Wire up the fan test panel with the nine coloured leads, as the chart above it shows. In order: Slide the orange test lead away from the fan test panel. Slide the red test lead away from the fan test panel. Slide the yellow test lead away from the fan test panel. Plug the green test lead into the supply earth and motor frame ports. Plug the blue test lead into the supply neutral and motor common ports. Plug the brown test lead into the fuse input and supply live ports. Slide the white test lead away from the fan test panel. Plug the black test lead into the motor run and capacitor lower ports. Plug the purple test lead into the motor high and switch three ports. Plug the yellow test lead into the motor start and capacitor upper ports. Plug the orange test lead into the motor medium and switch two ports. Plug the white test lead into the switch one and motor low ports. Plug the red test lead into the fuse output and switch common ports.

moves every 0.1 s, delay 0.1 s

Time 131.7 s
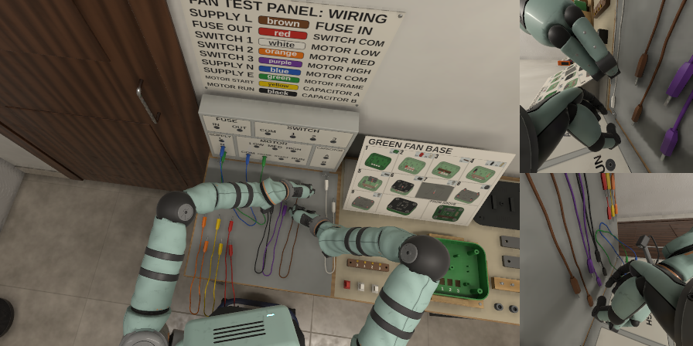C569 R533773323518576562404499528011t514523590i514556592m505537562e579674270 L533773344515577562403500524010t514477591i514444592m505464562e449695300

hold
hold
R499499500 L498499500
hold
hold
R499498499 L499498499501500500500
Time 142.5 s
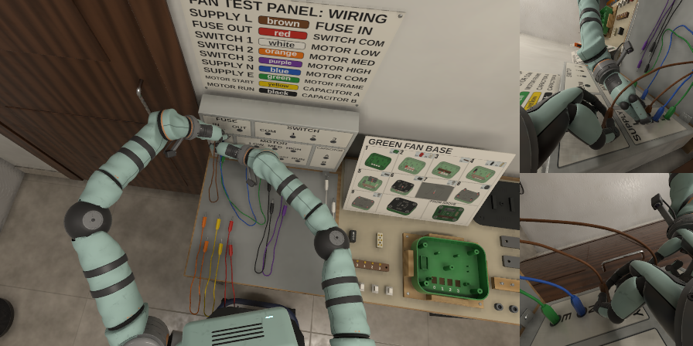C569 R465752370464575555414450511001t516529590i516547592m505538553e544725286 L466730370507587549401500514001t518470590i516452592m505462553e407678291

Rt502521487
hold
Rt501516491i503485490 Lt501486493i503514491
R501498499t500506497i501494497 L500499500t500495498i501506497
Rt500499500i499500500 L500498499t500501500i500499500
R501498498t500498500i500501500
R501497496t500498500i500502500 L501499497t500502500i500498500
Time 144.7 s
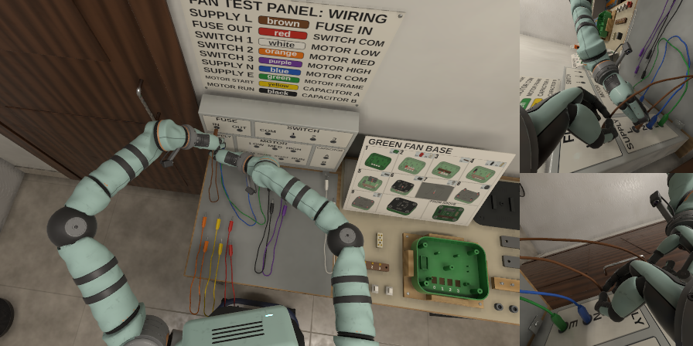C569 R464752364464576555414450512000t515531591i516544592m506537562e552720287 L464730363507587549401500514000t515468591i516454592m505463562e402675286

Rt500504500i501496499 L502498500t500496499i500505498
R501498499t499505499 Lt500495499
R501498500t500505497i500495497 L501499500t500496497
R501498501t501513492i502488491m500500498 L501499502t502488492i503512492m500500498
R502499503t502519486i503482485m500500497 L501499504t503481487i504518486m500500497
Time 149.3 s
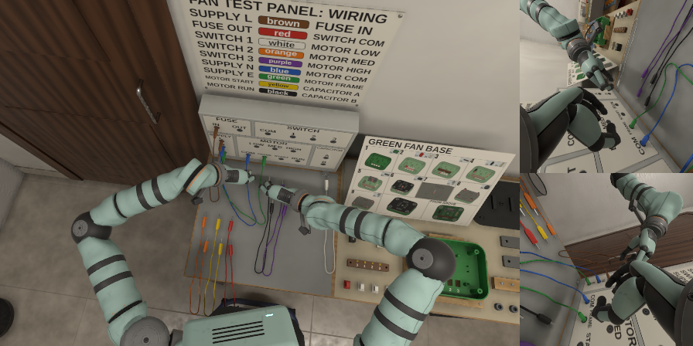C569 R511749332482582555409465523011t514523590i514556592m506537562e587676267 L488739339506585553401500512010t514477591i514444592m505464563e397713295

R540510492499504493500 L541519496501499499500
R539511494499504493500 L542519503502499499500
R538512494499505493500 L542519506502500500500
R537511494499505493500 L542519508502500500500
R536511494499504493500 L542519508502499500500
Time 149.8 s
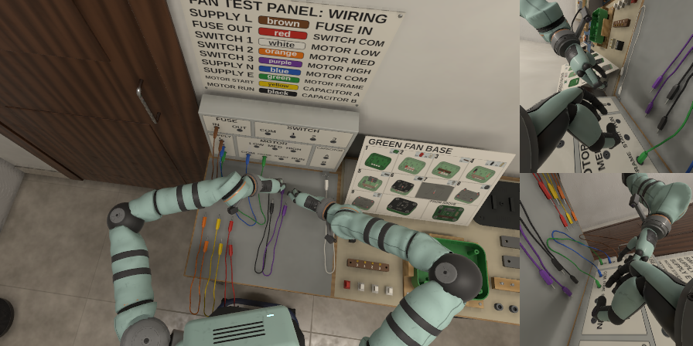C569 R533756329497584554408477531011t514523590i514556592m506537562e594674259 L511751339506584555401500511010t514477591i514444592m505464563e418720302

R535511495499504493500 L543518508503499499500e544511505
R534511495499505493500 L544519509
R533512496499505493500e505501496 L545519509502499500500
R530513498499505492500e504504499 L546520509503499500500
R527515499499505492500e503507502 L545521509
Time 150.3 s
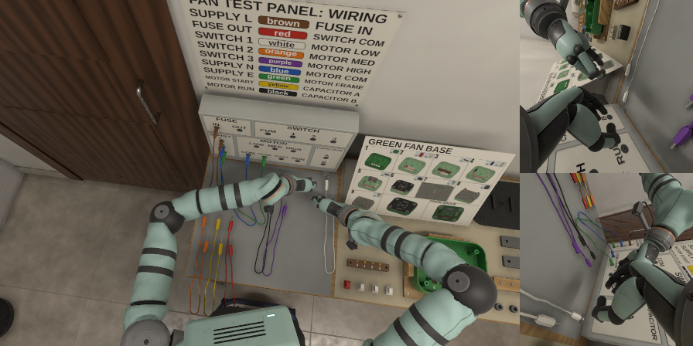C569 R552763327510584553408488538011t514523590i514556592m506537562e598674255 L534761344505582557400499509010t514477591i514444592m505464563e438725303

R521516501499505493500e501510506 L539520510502499499500e549508488
R513515504499504494500e498509510 L533517509503499499500e544505485
R505511504500503496500e494508512 L525512506
R499507503500502497500e492503511 L517507503
Re494503508 L507502502
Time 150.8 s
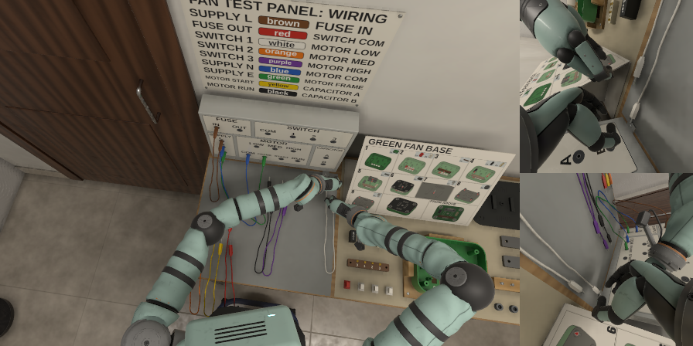C569 R563772328524583550411499545011t514523590i514556592m506537562e597677259 L556772349504580559400499508010t514477591i514444592m505464563e466729295

L500499500
R498498499
hold
hold
hold
R498498500 L497498499
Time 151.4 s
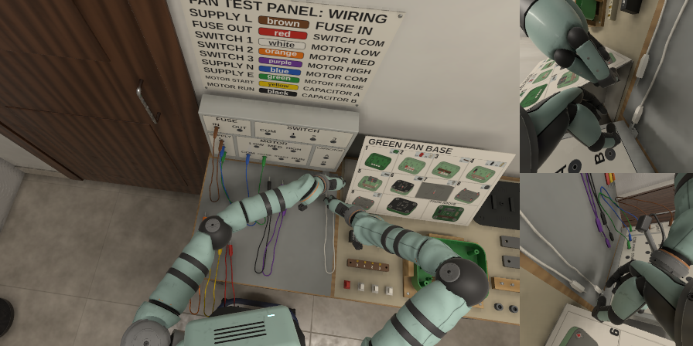C569 R562773328525583549411500546011t514523590i514556592m506537562e597677259 L557773350505580560400500508010t514477591i514444592m505464563e467729294

R497498500 L496498499
hold
hold
hold
R500502499 L498502498
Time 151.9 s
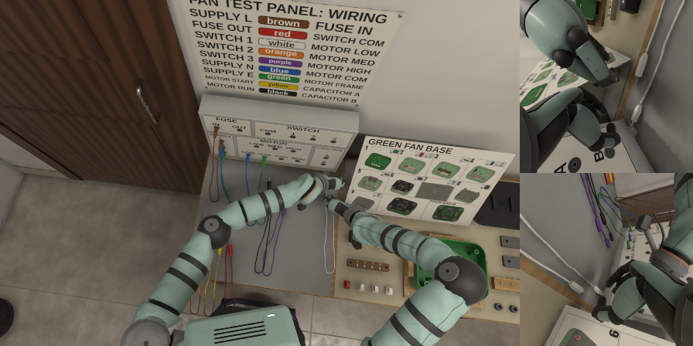C569 R562773329525583549411500546011t514523590i514556592m506537562e596677260 L557773350505580560400500508010t514477591i514444592m505464563e467729294

R500507499 L497507498
R500513498501499500500 L497513497
R500518497 L497518497
R500520498500499500500e505521507 L498519498
R499518499e504520507 L498518498
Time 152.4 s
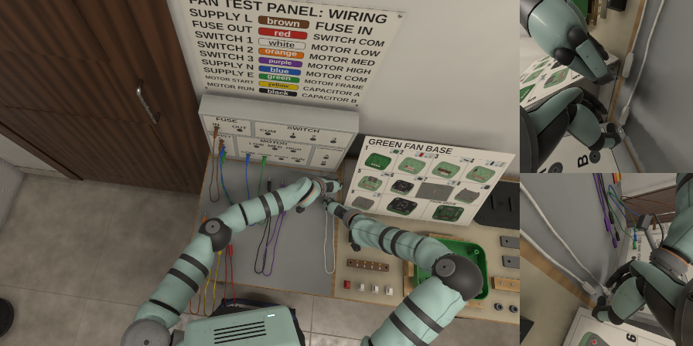C569 R562782328525583550411500545011t514523590i514556592m506537562e598684262 L556782349505580560400500508010t514477591i514444592m505464563e467734293

R499514498e503517506 L499514498
R498509498 L499510497
R497506499 L499506497
R497503500 L499502498
R498501499 L499501498
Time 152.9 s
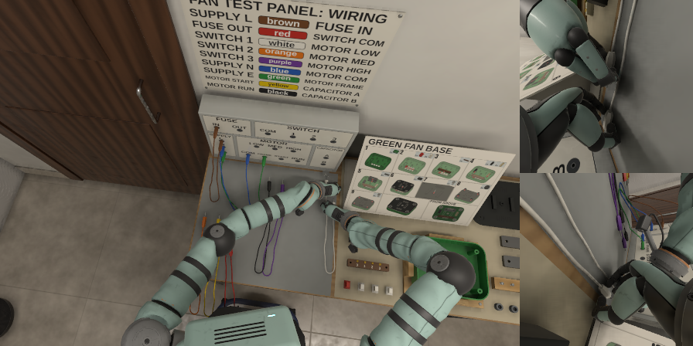C569 R562787328525583550410500544011t514523590i514556592m506537562e598689265 L557787349505580560400500508010t514477590i514444591m505464563e469737291

hold
hold
hold
Rt500504500i500495500 L499500498t501496500i501505500
hold
hold
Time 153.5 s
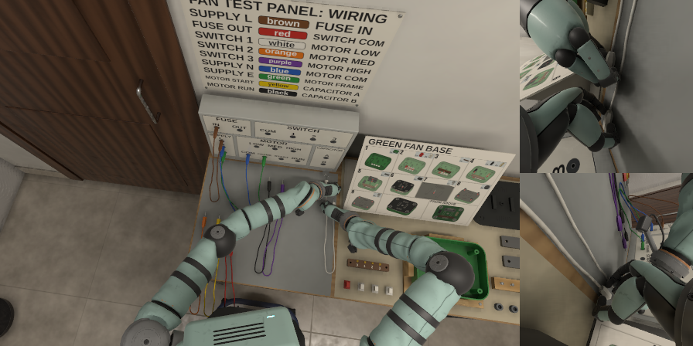C569 R561787328524583550410499544007t514526590i515553591m506537562e598690265 L557787349505580560400500508006t514474590i515447591m505464563e470737290

Rt500502500i500495500 Li500505500
Rt500502500 Lt500498500
Rt500500499i500497499 Li500504500
Rt501508496i502491495m500500498 L498500499t500501500i500501500
Rt502515491i503485490m500500497 Lt501494496i501508496m500500498
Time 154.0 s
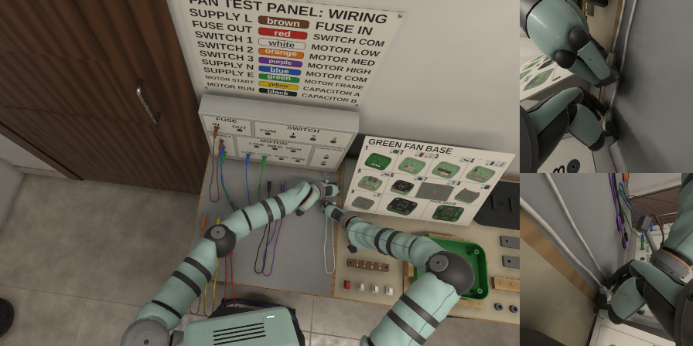C569 R561788328524583550410499544003t514527590i515550591m506537562e598690265 L557787349505580560400500508003t514473590i515450591m505464563e470737290

Rt503519489i504482488 Lt502486492i503514492m500500497
Rt503518490m500500497 Lt503482489i504517489
Ri503483489 Lt503483490m500500497
Rt502517491m500500497 Lt503482490i504517490m500500497
Ri504482489
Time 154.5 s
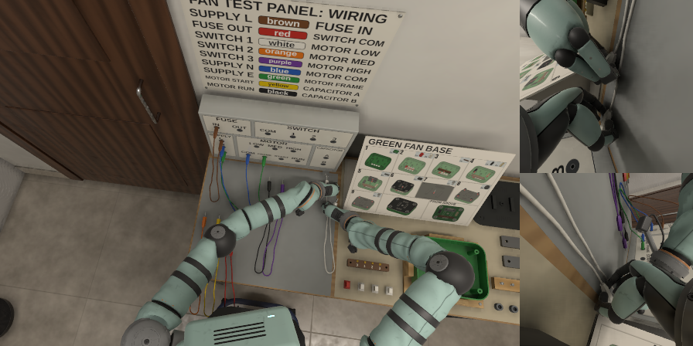C569 R562788328524583550410499544000t515530589i516549591m506537557e598690265 L557787349505580560400500508000t515471589i516452590m506464558e470737290

Lm500500497
Rt502518490i504482488m500500498
hold
R498497500 L497496499m500500498
R497492499i504481487m500501498 L495492498
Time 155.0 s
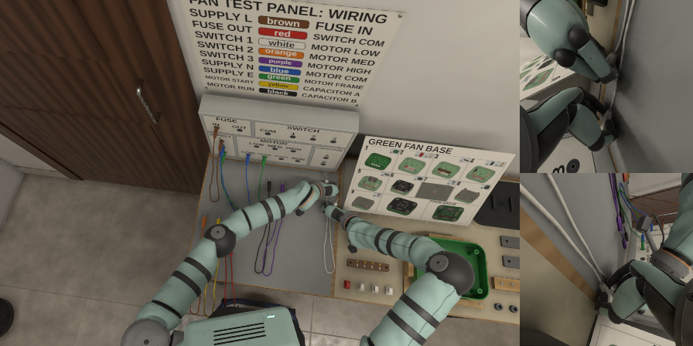C569 R561787328524583550410499544000t515530589i515548591m506537554e598689265 L556787349505580560400500508000t515471590i515453591m506464555e469736291

R493484498t502516491i504483489 L491484497t502485491i503514490m500499498
R488477497t501512494i502487493m500501498 L486476496t501489494i502511493m500499498
R482471496500499499500t501508496i502490495 L480471495t501491496i502508495
R477468495499497500500 L475468495499501500500t501489495i502510494m500499499
R474468494498495500500 L470468494498502500500t501487493i501512492
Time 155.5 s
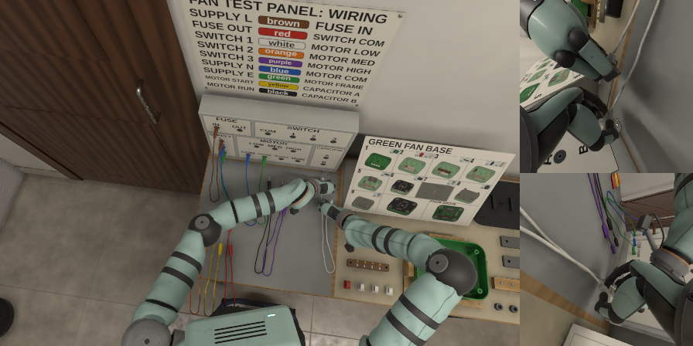C569 R554775327523583550409500542001t515530590i518548592m506538552e592677263 L548775348505580560400500509001t515471590i516453591m506463552e455731298

R472471492497494500500 L468471492497503500500t501485491i502514491
R472480486496493501500t501509496 L469481485496503500500t502483490i504515490
R474492479496492501500 L470492476496503501500t502482489i504516489e466495505
R480504474497492501500 L476504469496503501500e471501502
R488514472498493501500 L483515466496503501500t502480489i504518488e479510499
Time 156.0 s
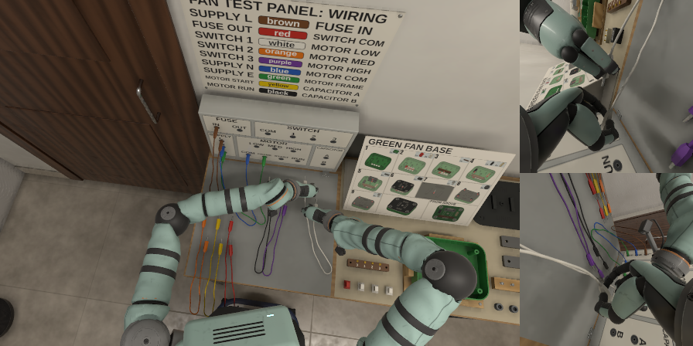C569 R541767320517586548405501531001t515529590i518548592m506538552e587669262 L534767340508583556401500514001t515471590i516453591m506462552e438727302

R492520471498493502500t502509496 L488521465496503501500e484515497
R493521471498493502500e512520505 L489521465497503500500e486516496
R493521469498495501500e507518507 L490521465497502500500e488516495
R493520468498497500500e504516508 L491520465498502501500
R493517470499498500500t502511495i500489494e499515510 L493518467e494523492
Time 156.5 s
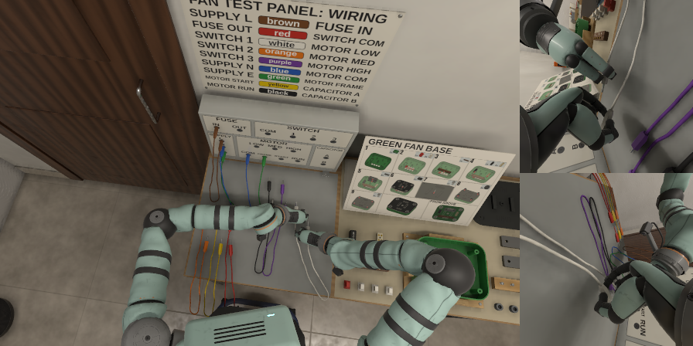C569 R536779303509588547402500520001t515529590i518548592m506538552e591676264 L527779321510585551402500518000t515470590i515452592m506462552e428735301

R493515472t502512494i500488493e497514511 L496516470e496528490
R494513477t502511495i501489494e496514510 L498513475t502484490i504517488
R494510482t502512494i503489493e497512509 L500509480t501488493i503513492e501517492
R494507486t501509496i502491495 L501507485t500492496i502510495e502517492
R495504490 L502504490e502513494
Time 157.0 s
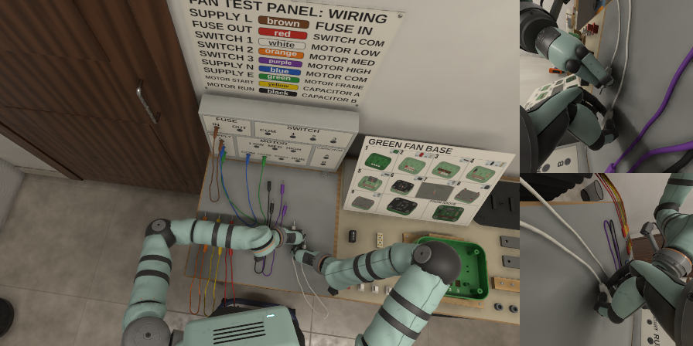C569 R533787290509588546402500519001t516529590i515548592m506538552e589684270 L526787306510586551402500519001t515471590i515452592m506462552e427748295

R497501495 L501501494e502508496
Rt501510495 L500500497t501489494i502510493e501503498
R499500499t501512494i502489493 Lt501487493i501512492e500501500
Rt501514493i502487492 L500500500t502486492i503513492
Rt501516490i503485490 Li503512492
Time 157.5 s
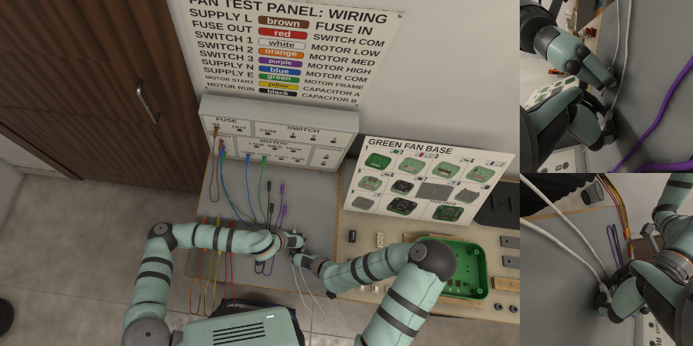C569 R532788289509588546402500519001t516529590i515547592m506538552e588685271 L527787305510586551402500519001t515471590i516453591m506462552e427750295

Rt502517490 Li503513491
Rt502519488i504483488 Lt502484491i503515490
R502499499t501511494i502490494 L497499500t501490495i502509495
R505498499t500501500i500499500 L492498500t500499500i500501500
R507498499t500499500i500501500e511502493 L489498501t500501500i500499500
